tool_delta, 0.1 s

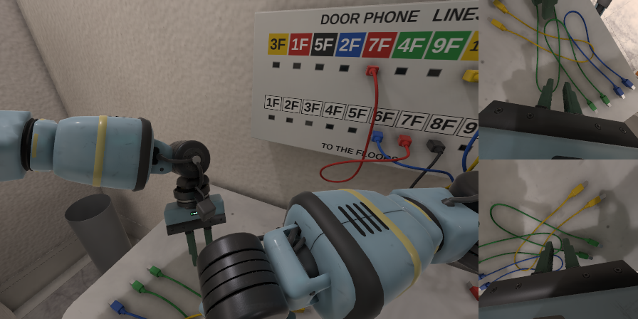R 19 398 131, 9 98 16, 89 -1 -45, 20. L -76 386 252, 12 92 -36, -96 2 -27, 20. Base. Head 2 31. Camera 1206, 0 51 86, 100 0 0

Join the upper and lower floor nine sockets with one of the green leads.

R499500503 L496500512499498502500 B500500500
